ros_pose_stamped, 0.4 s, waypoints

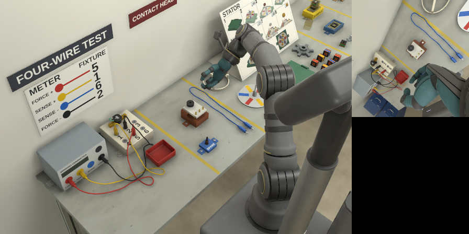R 472 -140 223, 17 98 -13, 2 -14 -99, 8, tips 15 25 91, 15 54 92, 5 37 62. Base. Camera -186 640 1130, 49 -49 -72, -71 -70 -1
pose: {position: {x: 0.4722, y: -0.1404, z: 0.2233}, orientation: {x: -0.751, y: 0.049, z: -0.069, w: 0.654}}
gripper: {position: 0.0081}
thumb: {thumb_x: 0.0150, thumb_y: 0.0249, thumb_z: 0.0907}
index: {index_x: 0.0145, index_y: 0.0544, index_z: 0.0918}
middle: {middle_x: 0.0055, middle_y: 0.0369, middle_z: 0.0622}
base: {forward: 0.0000, left: 0.0000, turn_left: 0.000}

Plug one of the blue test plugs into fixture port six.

pose: {position: {x: 0.4500, y: -0.1668, z: 0.2132}, orientation: {x: -0.744, y: -0.284, z: -0.037, w: 0.604}}
gripper: {position: 0.0093}
thumb: {thumb_x: 0.0152, thumb_y: 0.0247, thumb_z: 0.0904}
index: {index_x: 0.0146, index_y: 0.0557, index_z: 0.0918}
middle: {middle_x: 0.0055, middle_y: 0.0369, middle_z: 0.0623}
base: {forward: 0.0000, left: 0.0004, turn_left: 0.000}
